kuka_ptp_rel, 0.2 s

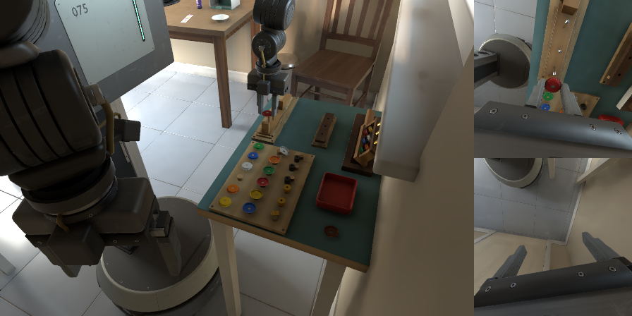R joints 131 47 -126 110 -77 24 -150, 480 -369 273, 0 0 -100, 88 47 0, 110. L joints 100 39 -118 133 -68 -8 94, 385 261 86, 0 -1 -100, 100 7 0, 31. Torso joints 690. Camera 696 -455 588, -39 64 -66, 88 48 -5

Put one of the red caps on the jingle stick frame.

R: PTP_REL {A1 -0.21, A2 0.00, A3 -0.01, A4 0.09, A5 0.15, A6 -0.21, A7 0.13}
L: PTP_REL {A1 1.75, A2 8.45, A3 -1.94, A4 -0.14, A5 -0.45, A6 0.39, A7 -8.62}
L: GRIP(0.4)
SET_torso({t1 1.9})
